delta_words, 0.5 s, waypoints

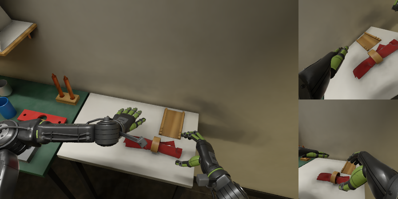R 136 659 342, -60 66 45, 27 -36 89, 80, tips 15 -1 125, 21 94 125, 4 95 125, -13 95 121, -28 96 107. L -56 711 427, 0 100 8, -32 8 -94, 30, tips 56 -104 75, 27 -144 97, 5 -153 102, -17 -145 97, -40 -123 85. Base. Camera 1666, 3 76 65, 100 -3 0

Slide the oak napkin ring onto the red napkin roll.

R right 49 up 15 near 49 tipaway 0 open 1t500500500i499500500m500500500r500500500l500500500 L right 8 down 70 away 10 tipaway 17 ccw 10 tipleft 1 open 1t499500501i500500500m500500500r500500500l500500500 B500500500
